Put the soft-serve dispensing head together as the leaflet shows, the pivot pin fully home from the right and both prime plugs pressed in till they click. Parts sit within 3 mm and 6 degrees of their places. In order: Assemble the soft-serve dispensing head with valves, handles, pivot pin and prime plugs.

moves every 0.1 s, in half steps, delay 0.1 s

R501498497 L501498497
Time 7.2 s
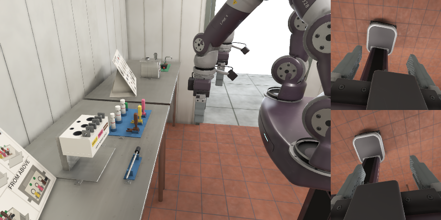C525 R564573484499600500525500597094e605469452 L533581421500600500525500597094e568477381

R501494497 L502494499
R502484499e500486500 L502484499e500486500
R502470499e498470501 L501472497e498470501
R502458499e500460500 L501460497e500460500
R502450496e505458497 L503450498e504456495
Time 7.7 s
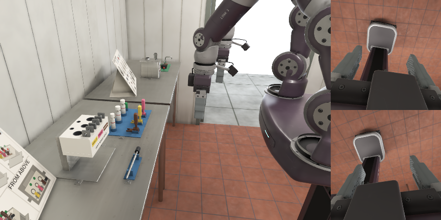C525 R564568484499600500525500597094e606466452 L533576421500600500525500597094e568474381

R502450496e505458497 L503448498e504456495
R502456496e500458500 L501454497e502458499
R502456499e500458500 L501458497e500458500
R500456500e500458500 L502458499e500458500
R501458497e500460500 L502458499e498458501
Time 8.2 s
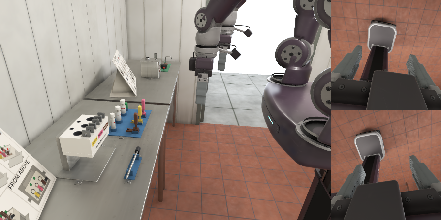C525 R564555484499600500525500597094e606454451 L533563421500600500525500597094e568462380

R502458496e500460500 L501458497e500458500
R502458499e500458500 L501458497e500460500
R502460499e498460501 L502460499e500460500
R501460497e500460500 L502460499e500460500
R501462497e498460501 L501462497e500460500
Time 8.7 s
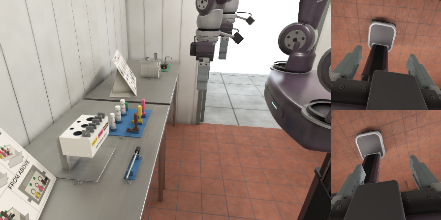C525 R564544484499600500525500597094e606443451 L533552421500600500525500597094e568451380

R502470496e493460504 L501470497e496464505
R503482498e493474504 L501484497e496476505
L502494499
hold
R501498497
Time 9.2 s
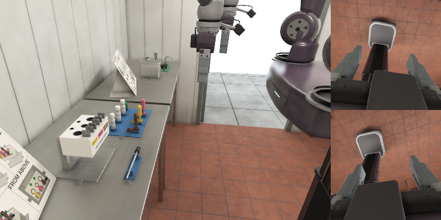C525 R564539484500600500525500597094e605436452 L533548421500600500525500597094e567444381

hold
hold
B503499500
B509497502
B518495503
B527492505
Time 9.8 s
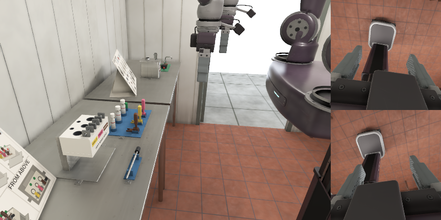C525 R563539484499600501524500597094e604436453 L533547421499600501525500597094e566444382

B536490506
B544487508
B550485509
B555484510
B559484510
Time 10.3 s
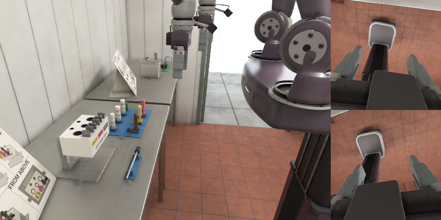C525 R541539494499600500522500598094e583436463 L513547430500600500523500597094e548444392

B562483511
B563482511
B562482511
B561483510
B558483510
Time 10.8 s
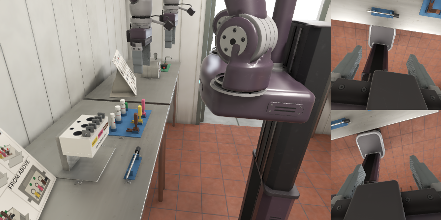C525 R507539508499600500518500598094e551436479 L481547443500600500519500598094e518444406

B554484510
B548486509
B541488507
B533490505
B525493504
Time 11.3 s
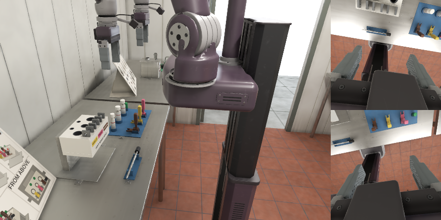C525 R477539519500600500515500599094e523436491 L454548453500600500515500599094e493444417

R507496496 B516496503
B507498502
hold
hold
hold
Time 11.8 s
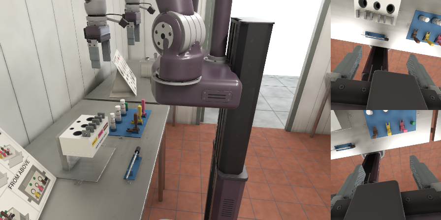C525 R470539521499600500514500599094e515436494 L447547455500600500514500599094e486443420

hold
hold
R492516510500500500460 L495500474
R490536521500500500460 L496498447
R486558533500500500460 L495498427
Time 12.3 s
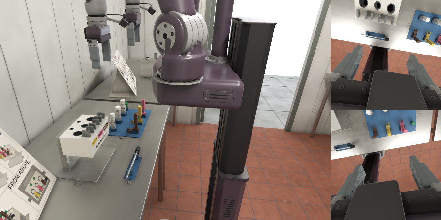C525 R469541522499600500514500599094e513436495 L446547453500600500514500599094e485443419

R479574545500500500479 L493498416
R474586555 L490498411
R470592560 L490500411
R470596563 L490500411
R471596562 L491498410
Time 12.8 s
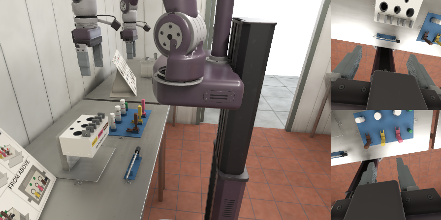C525 R463561535500600499514501599043e494447512 L444547431500600501514499599094e487440408

R471596562 L493498409
R471596562 L493498409
R471596562 L491498410
R471596562 L490500408
R472596559 L490500408
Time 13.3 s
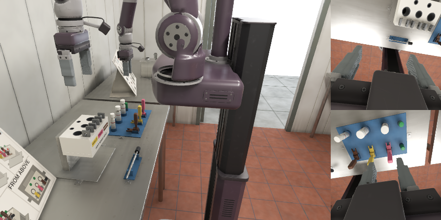C525 R454588553501600499514501599043e479470531 L440547408500600501514499599094e488439399

R474598558 L490498408
R477602549 L491498410
R482606538 L492500415
R489600527 L493500428
R494588516 L494498447
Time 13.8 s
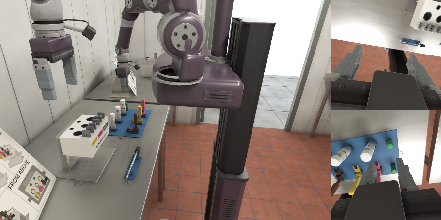C525 R447617567501600499514501599043e472499542 L437547384500600501514499599094e485440390

R499566506 L497498471
R501544502 L502500489500500500500
R502522499 L503500498500500500500
L503498498
hold
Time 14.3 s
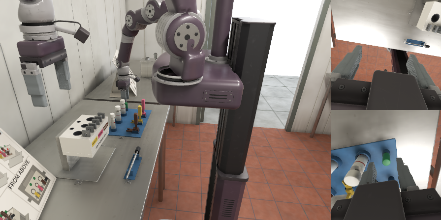C525 R447633569500600500514500599043e472516544 L436547377500600501514499599094e484440388

hold
hold
hold
R502496499
hold
hold
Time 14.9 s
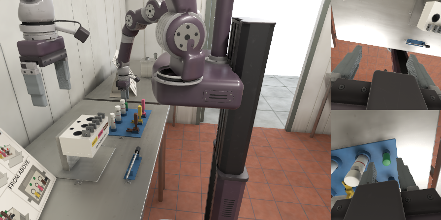C525 R446633569500600500514500599043e472516544 L436547377500600500515500599094e484440388

L502498496
hold
hold
R503518498 L503500498
R506540498
R506546498
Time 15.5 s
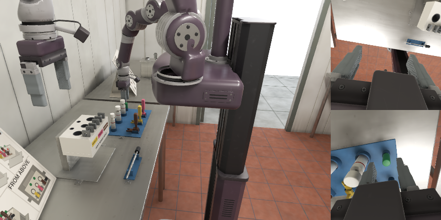C525 R447634569500600500514500599043e472517544 L436547377500600500515500599094e484440388

R504538499
R502520499
hold
hold
R503498498500500500460
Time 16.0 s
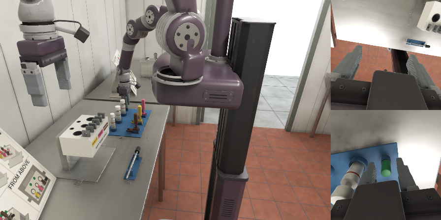C525 R447643570500600500514500599043e472526543 L436547377500600500514500599094e484440388

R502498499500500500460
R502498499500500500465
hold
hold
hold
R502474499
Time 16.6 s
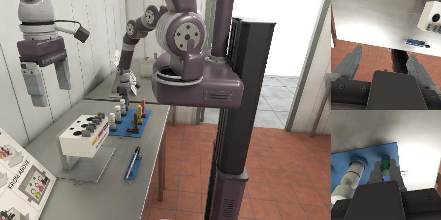C525 R447643569500600500514500599018e472526543 L436547377500600500514500599094e484440388

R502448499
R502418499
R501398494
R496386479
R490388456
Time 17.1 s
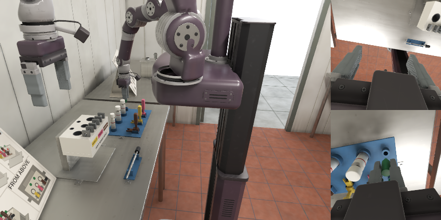C525 R447627569499600500514500599018e472509544 L436547377500600500514500599094e484440388

R480412422499500498500
R472444392
R465464377
R465472374
R467474373
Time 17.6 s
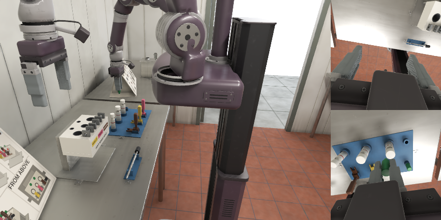C525 R440607547500600501514499599018e466488529 L436547377500600500514500599094e484440388

R467474373
R467474373
R467474373
R467476373
R465476374
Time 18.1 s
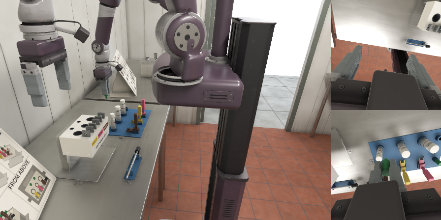C525 R431600513500600501514499599018e459480505 L436547376500600500515500599094e484440388

R465476374500500500500
R468478375
R473484372
R476490369
R481494369
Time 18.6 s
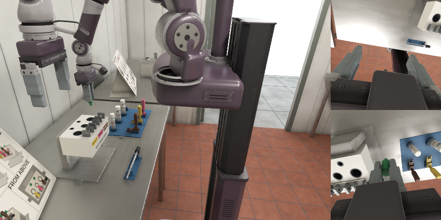C525 R421595479500600501514499599018e458479482 L436547376500600500514500599094e484440388

R485496371
R486498380
R487500393
R491506420
R496510450
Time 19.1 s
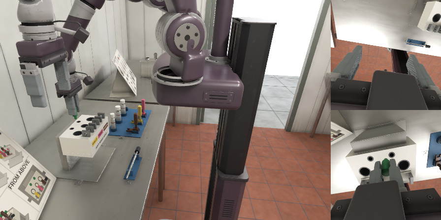C525 R416595446501600501514499599018e458485462 L436547376500600501514500599094e484440388

R498506475
hold
R503498501
hold
hold
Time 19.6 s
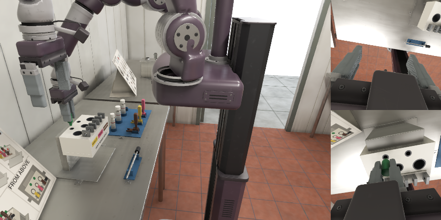C525 R415596439500600500514500599018e458488458 L436547376500600501515500599094e484440388

hold
hold
R503498505
hold
hold
hold
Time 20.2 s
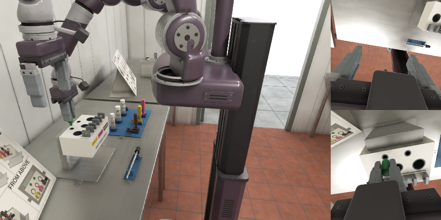C525 R415596439500600500514500599018e458488458 L436547376500600501514499599094e484440388

hold
R503510498
R502524496
R502528499
R502526499
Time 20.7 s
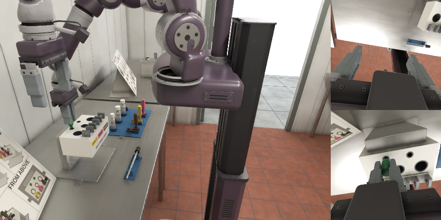C525 R415600438500600500514500599018e458490457 L436547376500600501514499599094e484440388

R503524501
R503522501
R501520502
R503524501
R500514500
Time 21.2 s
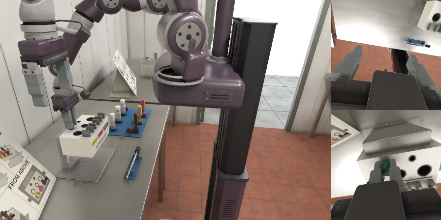C525 R415603438500600500514500599018e457494457 L437547376499600501514500599094e484440388

R500502500 L496500501
R502498499
hold
hold
hold
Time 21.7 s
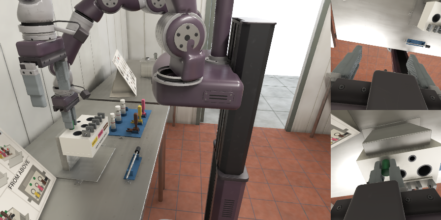C525 R415603438500600500514500599018e457494457 L436547376500600501514500599094e484441388

R503498501500500500500
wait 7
R503498501500500500518
hold
hold
hold
